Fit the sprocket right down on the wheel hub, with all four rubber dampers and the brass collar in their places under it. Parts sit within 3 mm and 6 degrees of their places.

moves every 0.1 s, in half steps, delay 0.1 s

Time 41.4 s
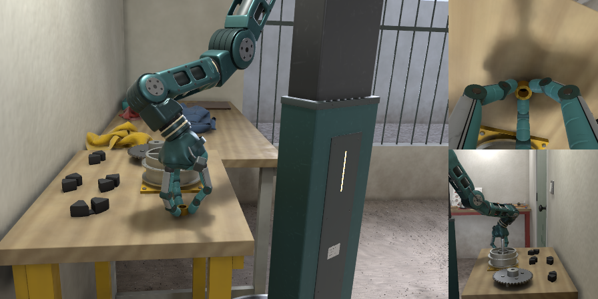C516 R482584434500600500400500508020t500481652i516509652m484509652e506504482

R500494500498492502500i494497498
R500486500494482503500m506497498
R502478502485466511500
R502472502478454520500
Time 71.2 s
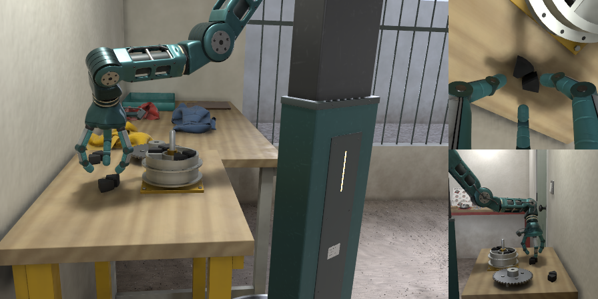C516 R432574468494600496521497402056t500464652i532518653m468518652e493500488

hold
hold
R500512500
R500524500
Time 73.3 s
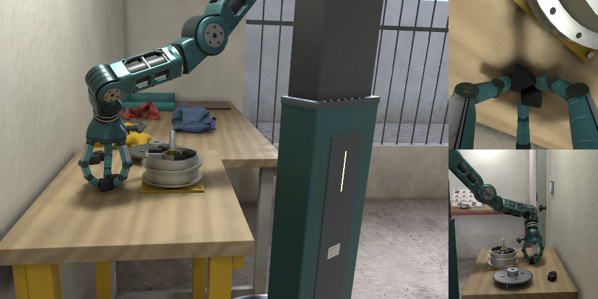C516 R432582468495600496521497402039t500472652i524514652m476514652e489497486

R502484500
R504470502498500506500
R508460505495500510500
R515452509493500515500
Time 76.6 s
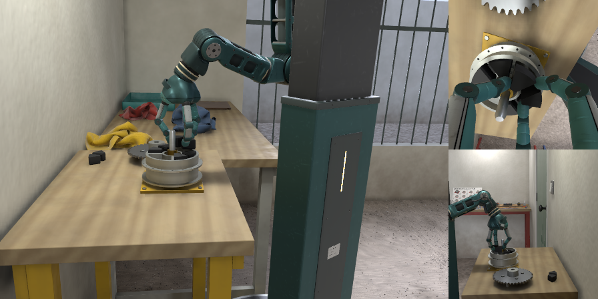C516 R476561487503600495599496489039t500472652i524514652m476514652e546516522

R500508500
R500508500
R500508500
R500506500
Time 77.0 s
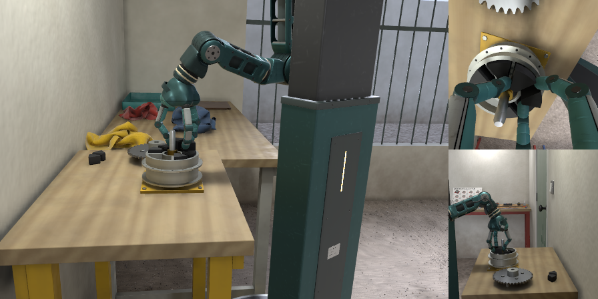C516 R476562487504600495599496489038t500473652i524514652m476514652e546516522

hold
R500506500t500504499i494496498m506497498
Rt500501500i498499500m502499500
Rt500499500i501500500m499500500
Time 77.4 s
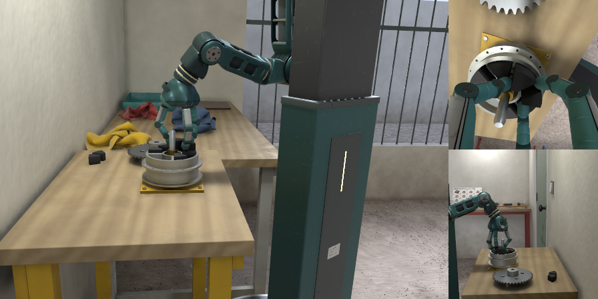C516 R476563487503600495599496489038t500473651i524514652m476514652e546516522

R502506500t500498500m499501500
Rt500497500i501501499m498501499
Rt500496501i501501500m498501500
Ri501501500
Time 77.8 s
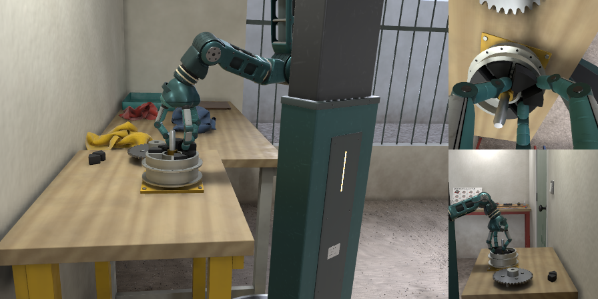C516 R476563487503600495599496489042t500473651i527515652m474515652e546516522

Rt500496502
Rt500495502
Rt500494502
hold
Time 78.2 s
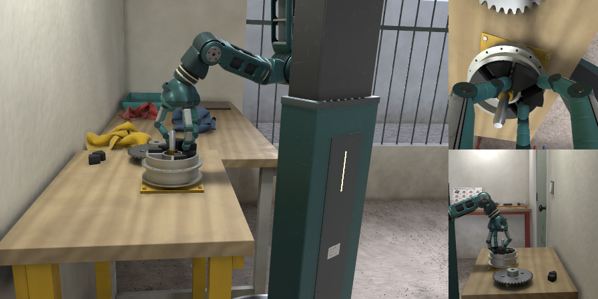C516 R476563487503600495599496489043t500472651i527516652m473515652e546516522

Rt500493502
Ri500500499
R500504500t500493502
R498496500t500492502
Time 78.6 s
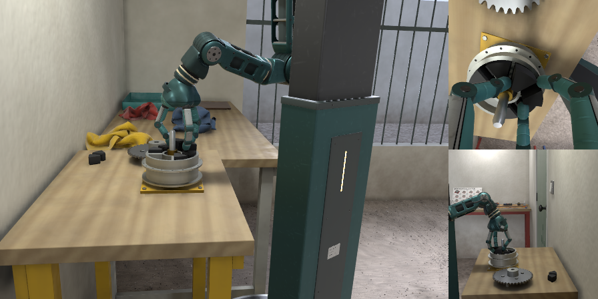C516 R476563487503600495599496489044t500471651i527516652m473515652e546516522

R498488502
R500482502500500498500i500500501
R502478502502500498500t500502500
R507482507508502497500t500503499i499500500m502499499
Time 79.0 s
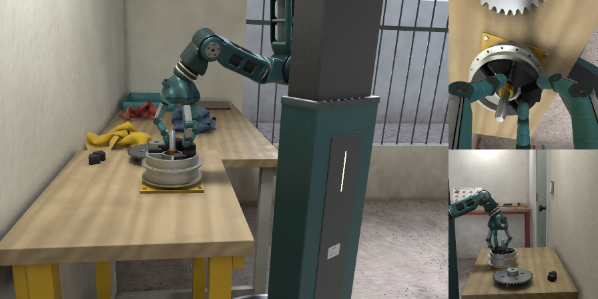C516 R476560487504600495599495489049t500464653i527516652m473515652e546517522

R511488511514502497500t500507498i494497498m507496498
R515496513518502495500t500504500i499499500m500500501
R515504515518504495500t500502500i498499500m501499500
R509512511512502497500t500500501i502501501m497502501
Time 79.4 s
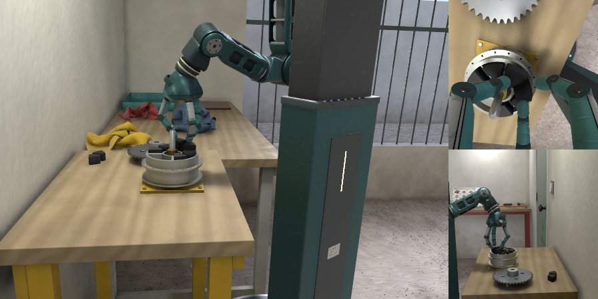C516 R478558489506600506599494487041t500470652i525514651m476514652e544517522

R507520507
R505526506t500499501
R507532509
R509536509t500498502
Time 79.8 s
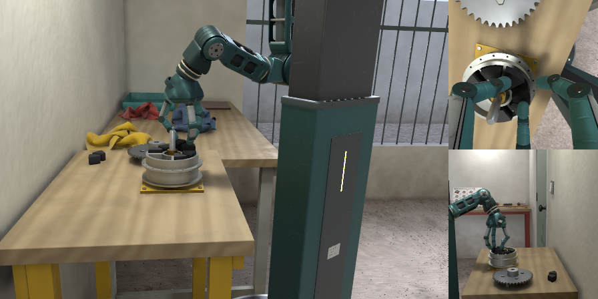C516 R478559490504600509599497487042t500472651i526515652m474515652e544517522

R511540509t500496502m501500500
R513542509t500499502i495497499m505497499
R515542511503502488500t500501501i492495497m508495497
hold
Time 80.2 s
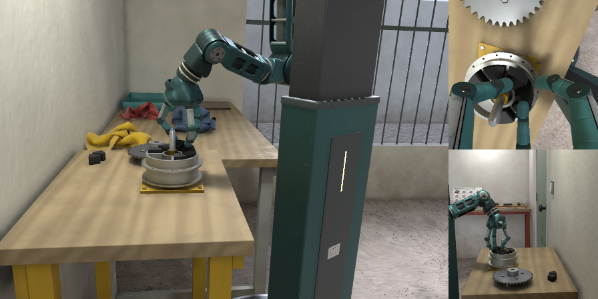C516 R477561489501600509599500487034t500475648i522513651m478512651e544517522

Rt500494504i504503501m495503501
Rt500493506i507504503
Rt500492506
R519536518t500491507
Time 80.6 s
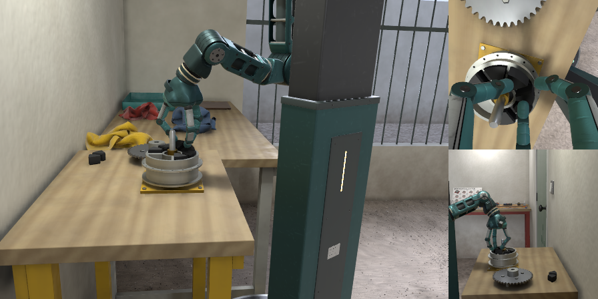C516 R477561489501600509599500487038t500475648i525514652m475514652e544517522

R517540517t500492506
R517544517t500491506
Rt500489507
Rt500487507
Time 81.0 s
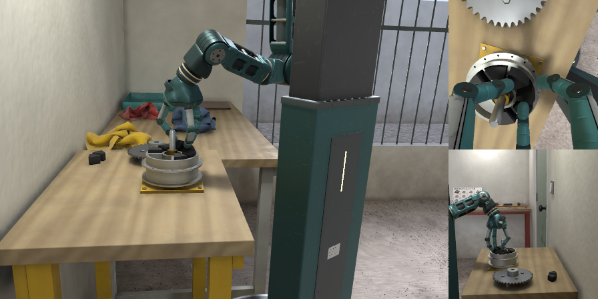C516 R477561489500600509599501487040t500476649i526515653m474515652e544517522

R498502502500500500500t500486508
Rt500485508
Rt500485505
R498504504t500501499
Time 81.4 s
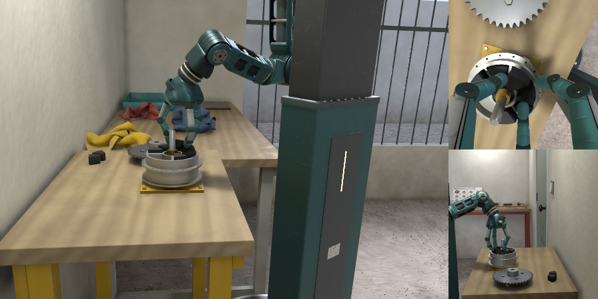C516 R476562489499600509599502487049t500461657i526515653m474515652e544517523

Rt500507496
hold
R500496500t500504498
R500488500t500503499
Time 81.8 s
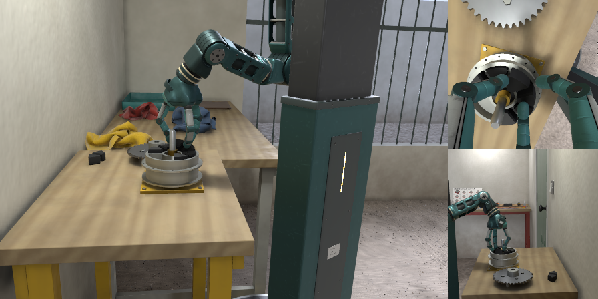C516 R476561489500600509599501487046t500467653i526515653m473515652e544517522

R506484500496500500500t500503499i497498500m503498501
R514484501492500499500t500505498i495497498m504498499
R520490504488502499500t500508497i491495496m508495497
R520496504488502499500t500501500i499500500m501500500
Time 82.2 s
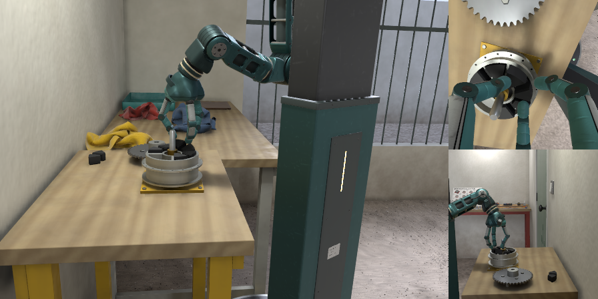C516 R478558489501600505599500487037t500472652i522513651m476514652e545516523

R516504501490502499500t500501500i498499500m503498500
R508510501t500498502i504502503m498501502
R502514500t500501500i499499500m502499500
R500514500t500500501i502501501m498501501
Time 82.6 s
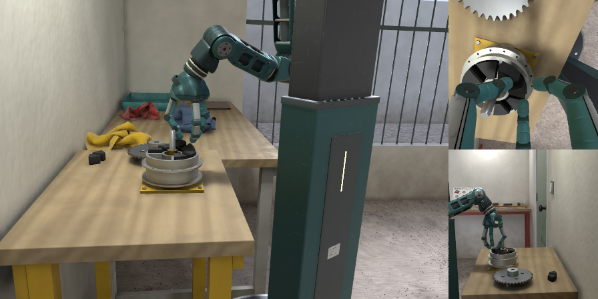C516 R481559489501600500599499486034t500473652i522512652m478512652e549516526

R500514502
R504518502t500498501
R504516504
R504516504t500498501
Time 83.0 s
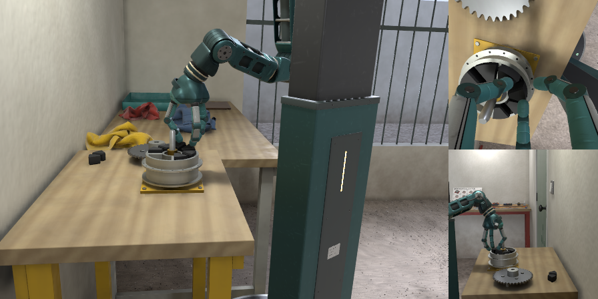C516 R481561490500600500599500486036t500474652i522513652m477513653e550516526

R502514504
hold
hold
hold
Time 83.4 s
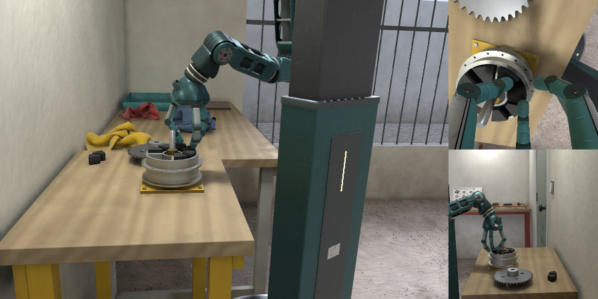C516 R481562490500600499599500486036t500474652i522513652m477513652e550515526

hold
R500514502t500497501
R500520502
R498520500
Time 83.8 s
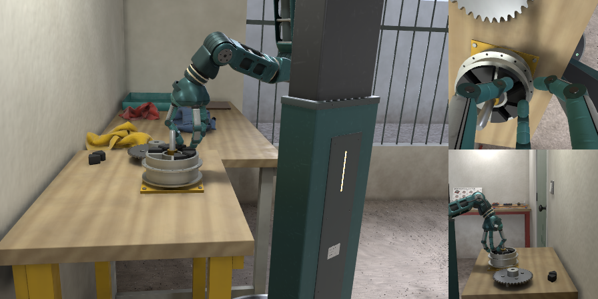C516 R481563491500600499599499486035t500474652i522513652m477513652e551515526

R500522500
Rt500496502
Rm499501501
hold
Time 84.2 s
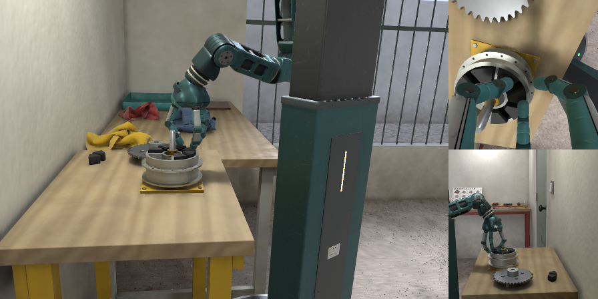C516 R481563491500600499599500486035t500474652i522513652m477513652e551515527

Rt500495502
R498516500t500491503i504502500m496502502
R498494500t500484502i508505500m490506502
R494468502500500500500t500481502i508505500m487507502
R478436502495500510500t500487501
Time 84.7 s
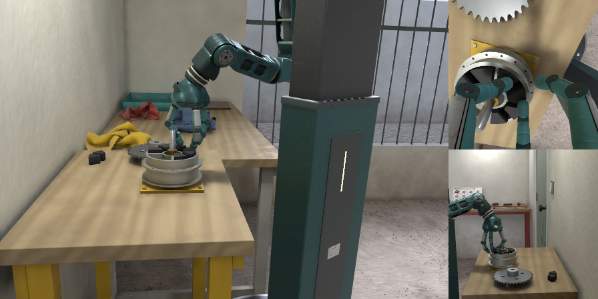C516 R481563491500600499599500486044t500469653i526515652m474515653e551515527

R461416507492500521500t500501499m498501499
R437418513489500537500t500506499m502499499
R416436517486500549500
R404458520488500553500
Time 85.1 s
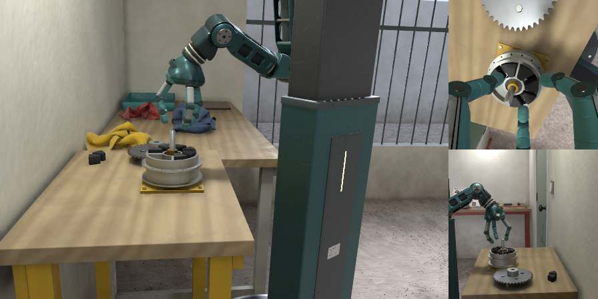C516 R472548492485599494598514486059t500461653i531518653m467519653e551515525

R396478522492500553500
R390496525498502546500t500501500
R385508529501504536500
R385522533504504522500
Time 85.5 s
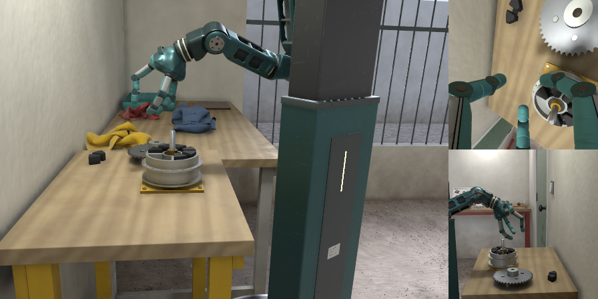C516 R450542496452587488587546484057t500463653i531518653m468519653e553515522

R384534539507504513500
R392548543508504503500
R402560544508504495500
R416570547508504477500
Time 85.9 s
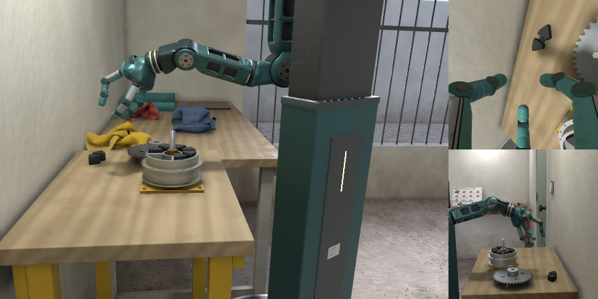C516 R426548504443582493582555483056t500464653i531518653m468519653e538517516

R432576549508504454500
R452574544505502438500
R469570538504502432500
R486556527503500442500
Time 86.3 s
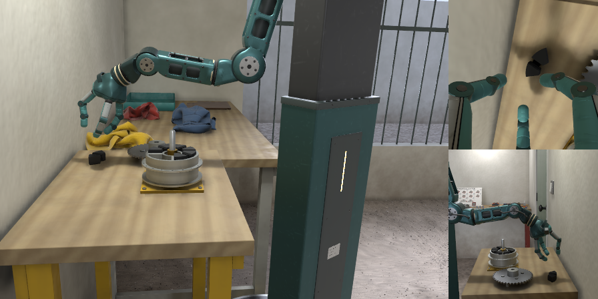C516 R412563513468595498594531484056t500464653i531518653m468519653e513514515

R497542518501500458500
R503530510500500474500
R504518504499500488500
R502508500500500496500
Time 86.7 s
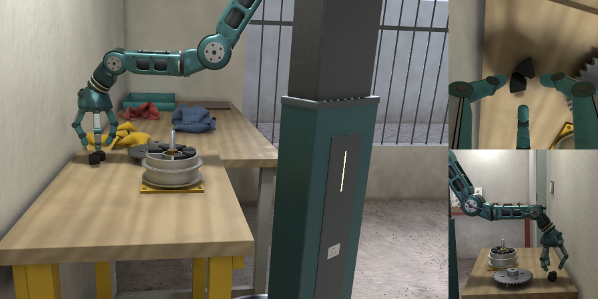C516 R411574518502600499599498484056t500464653i531518653m468519653e493506516

hold
R498500500500500500500
hold
R500500500
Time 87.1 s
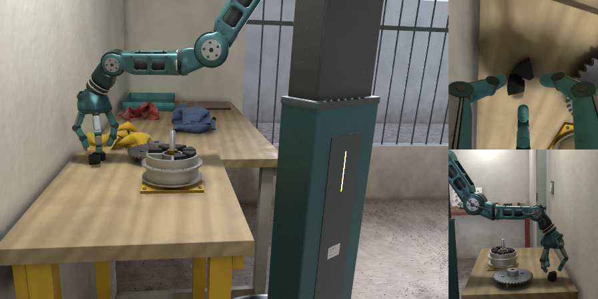C516 R412574518503600499599497484056t500464653i531518653m468519653e493506516

R500502500
R502512500
R500522500
R500528500
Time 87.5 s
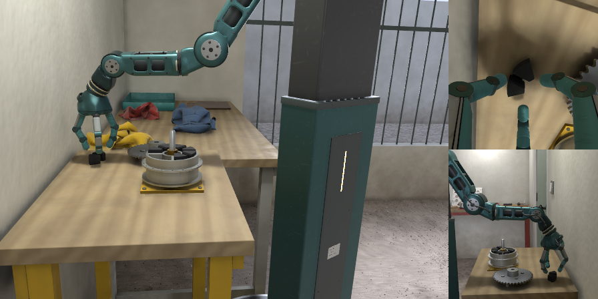C516 R412576518503600499599497484056t500464653i531518653m468519653e492505516

R500528500t500502500i498499500m503498500
R500522500t500504499i496498499m504498499
R500512500500500502500t500502500i498499500m502499500
R500506500
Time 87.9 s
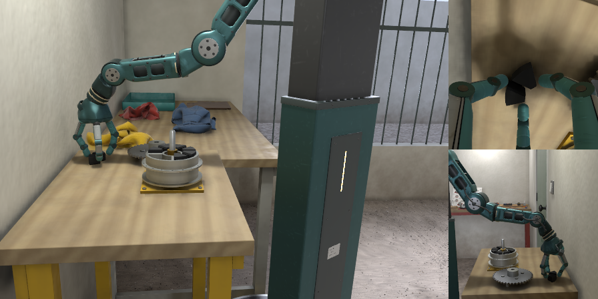C516 R412581518503600499599497484051t500466652i529517652m471517652e491505516

hold
hold
Rt500503500i498499500m502499500
Rt500505500i496497500m504497500
Rt500505500
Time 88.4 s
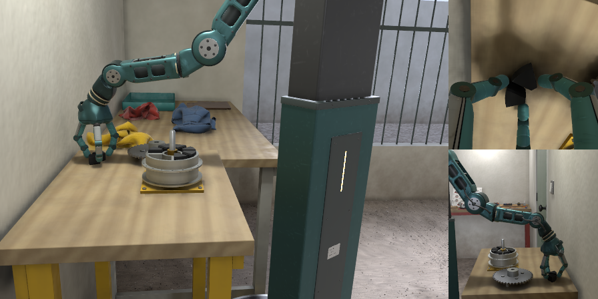C516 R412582518502600499599498484047t500469653i528516652m472516652e491505516

Rt500505500i496497500m504497500
Rt500502500i498499500m501499500
Rt500504498i495497498m505497498
Rt500507497i491495496m509495496
Rm508495497
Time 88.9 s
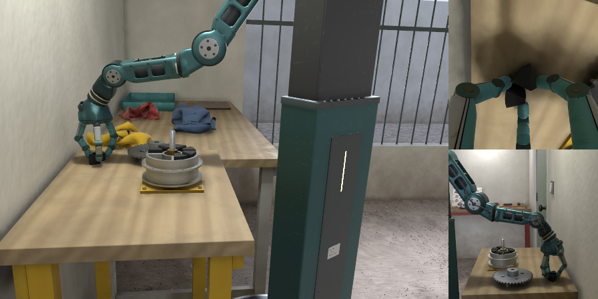C516 R412582518502600499599498484040t500472652i525514652m475514652e491505516

hold
hold
R500492498500504502500
R502484494500512504500
R505478486499528508500
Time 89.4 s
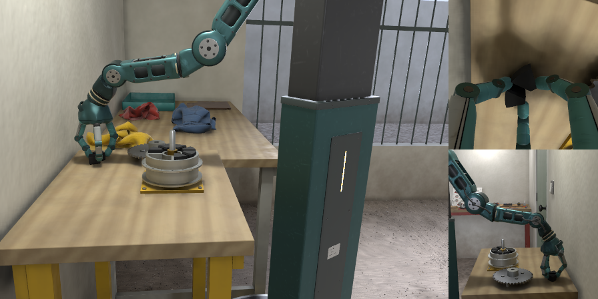C516 R412581518502600499598498483039t500473652i524514652m476514652e491505516

R506476480499544514500
R508472471496558522500
R511470463492566525500
R511470459488570529500
